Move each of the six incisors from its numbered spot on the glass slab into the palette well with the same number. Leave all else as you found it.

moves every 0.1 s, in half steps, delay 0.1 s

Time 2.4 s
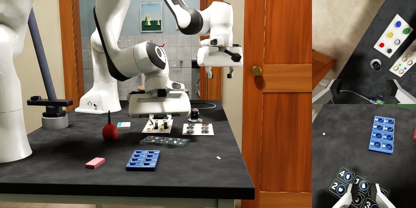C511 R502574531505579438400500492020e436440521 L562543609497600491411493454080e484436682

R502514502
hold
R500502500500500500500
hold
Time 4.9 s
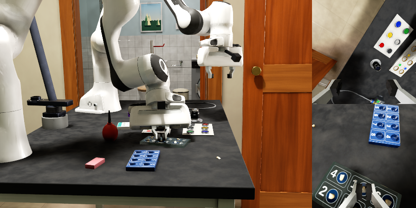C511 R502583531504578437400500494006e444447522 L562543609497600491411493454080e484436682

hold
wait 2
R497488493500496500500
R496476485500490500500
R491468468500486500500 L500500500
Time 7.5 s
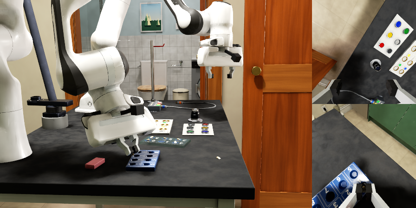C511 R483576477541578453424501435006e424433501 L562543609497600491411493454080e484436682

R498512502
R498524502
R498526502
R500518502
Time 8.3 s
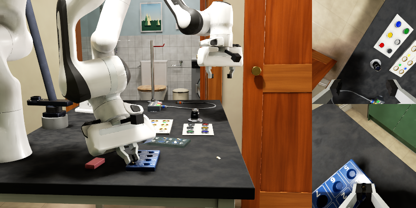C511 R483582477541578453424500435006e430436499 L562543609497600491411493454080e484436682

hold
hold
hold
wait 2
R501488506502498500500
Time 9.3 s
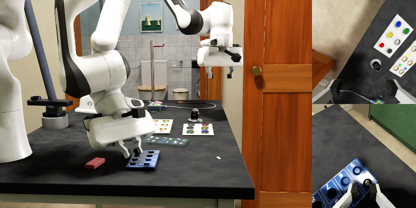C511 R484578481541578454425500433020e426433502 L562543609497600491411493454080e484436682

R513484589503490505500
R514490593503490505500
R514494593504490503500
R514498595504488503500
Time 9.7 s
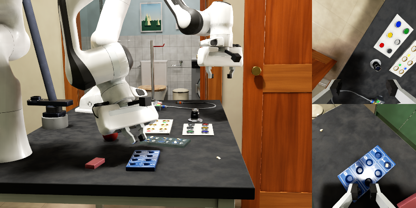C511 R486574500542581459430499428020e423431508 L562543609497600491411493454080e484436682

R514502595505488505500
R512506591505490505500
R513508585504490503500
R511510574504492503500
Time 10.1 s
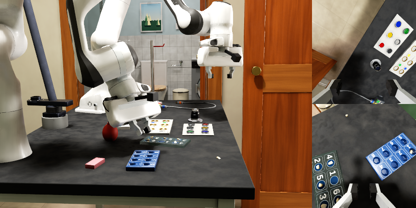C511 R490574520542583464436500423020e425432514 L562543609497600491411493454080e484436682

R509512562504492503500
R506514543
R504512529502496500500
R502508514
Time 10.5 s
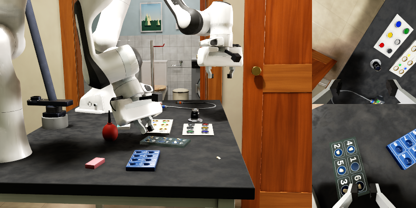C511 R492577534543585468440500420020e429434517 L562543609497600491411493454080e484436682

R501506506
hold
R500502500
hold
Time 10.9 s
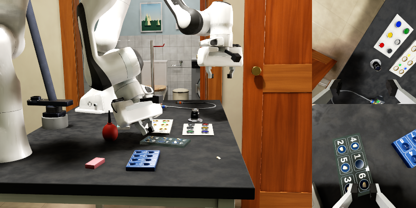C511 R492578536543585469441500419020e431436518 L562543609497600491411493454080e484436682

hold
hold
R500508498500500500492
R500518498
R500522498
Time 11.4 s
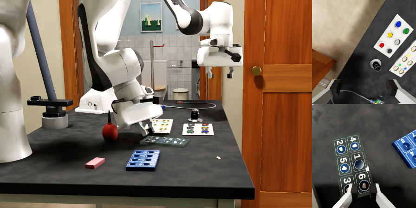C511 R492580536543585469441500419020e431436518 L562543609497600491411493454080e484436682

R500518500
R500512500
R500508502
hold
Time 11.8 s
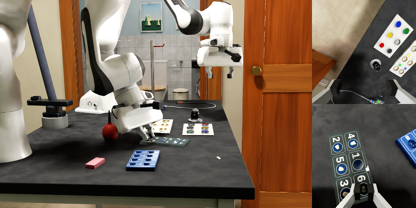C511 R492583536543585469441500419012e435439518 L562543609497600491411493454080e484436682

hold
R500500498500500500496
hold
hold
hold
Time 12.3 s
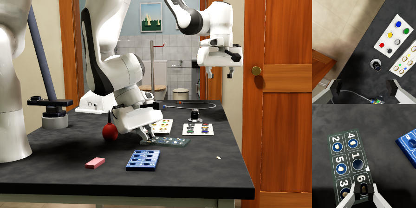C511 R492583536543585469441500419007e435439518 L562543609497600491411493454080e484436682

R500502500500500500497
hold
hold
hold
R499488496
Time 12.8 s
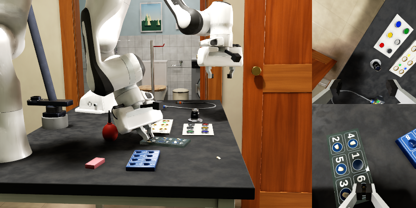C511 R492583536543585469441500419006e435439518 L562543609497600491411493454080e484436682

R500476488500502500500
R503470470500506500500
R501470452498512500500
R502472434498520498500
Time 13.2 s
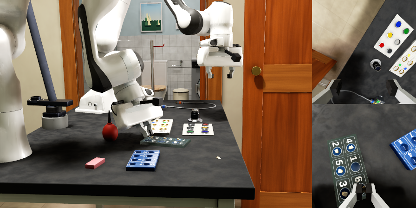C511 R492579533542585468440500420006e431436517 L562543609497600491411493454080e484436682

R502478421498526498500
R501486417496532497508
R502492421496534497500
R501496427496534497490
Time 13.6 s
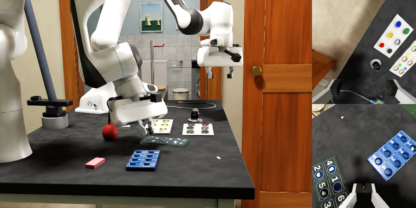C511 R493574516537583459425500433006e426432513 L562543609497600490411493454080e484436682

R502498434494534497509
R501500441494534497500
R499502443494534497500
R500502445494534497500
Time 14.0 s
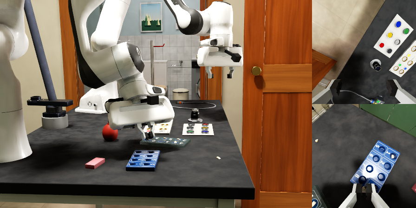C511 R493574503527582449412500452006e426433510 L562543609497600491411493454080e484436682

R500504449496534499500
R499506453496534499500
R499510455494534499500
R499512465496528499500
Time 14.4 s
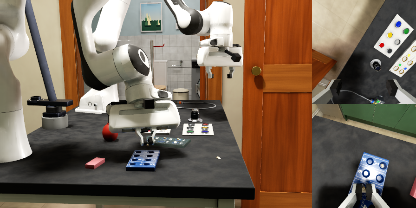C511 R492575490512579440402500481007e429434508 L562543609497600491411493454080e484436682

R499512478496520499500
R500508490498512500500
R500504498
hold
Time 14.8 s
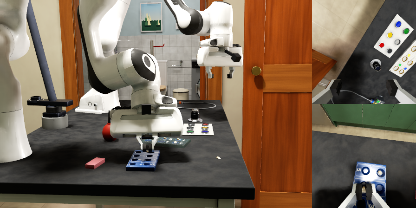C511 R492577484501578437400500498007e433437507 L562543609497600491411493454080e484436682

R500502500
hold
hold
hold
R502506500
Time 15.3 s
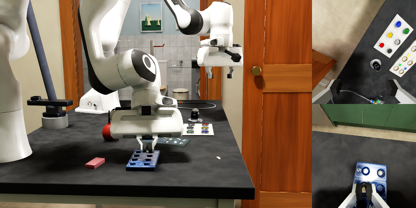C511 R492577484501578437400500498007e433437506 L562543609497600491411493454080e484436682

R500514500498502500500
R498518500
R500516502
R500512500
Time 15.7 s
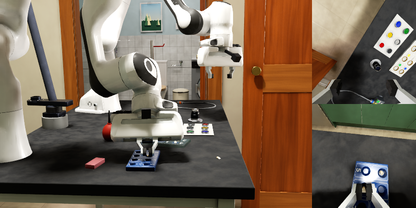C511 R492580484501577436400500499007e435439506 L562543609497600491411493454080e484436682

R500508500
R500504500
R500502500502500500513
hold
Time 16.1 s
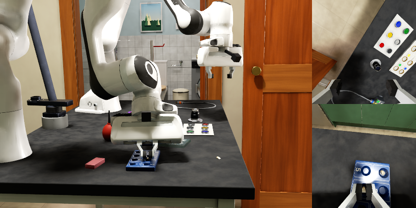C511 R492582484501577437400500499007e437440506 L562543609497600491411493454080e484436682

R500500500500500500500
hold
hold
hold
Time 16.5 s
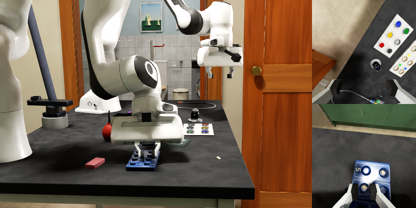C511 R492582484501578437400500499020e437440506 L562543609497600491411493454080e484436682

R501488506500506500500
R502476514502512500500
R507468533502518500500
R511470550502526500500
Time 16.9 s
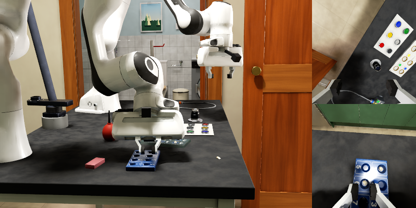C511 R492578487497578438400500505020e435439507 L562543609497600491411493454080e484436682

R515476571504532499500
R516484581504536499500 L500500500
R517490590504536499500
R517494590504536499500
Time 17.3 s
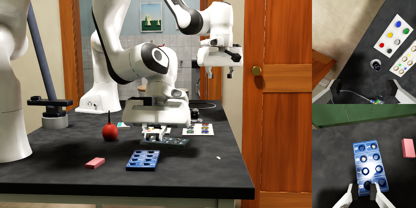C511 R496574503482580443405500530020e435438511 L562543609497600491411493454080e484436682

R519498590504536499500
R519502588504536499500
R517508586504534499500
R516510581504532499500
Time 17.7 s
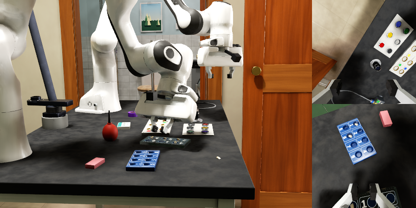C511 R500574522469582452417500556020e440442516 L562543609497600491411493454080e484436682

R515512571502528498500
R513512559502524498500
R508514542502518498500
R506512525502512498500
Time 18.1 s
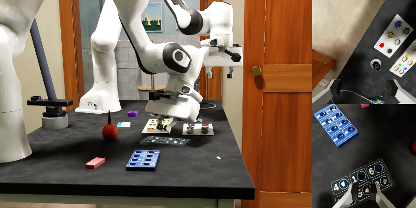C511 R503576536461583461429500570020e446448520 L562543609497600491411493454080e484436682

R502510512502506500500
R501506504500502500500
R500504500
hold
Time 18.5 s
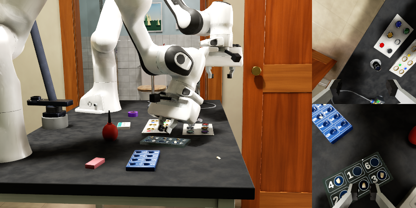C511 R504578540459584464434500575020e448451520 L562543609497600491411493454080e484436682

hold
R500510500500498500493
R500518500500494500500
R500522500
R502518500
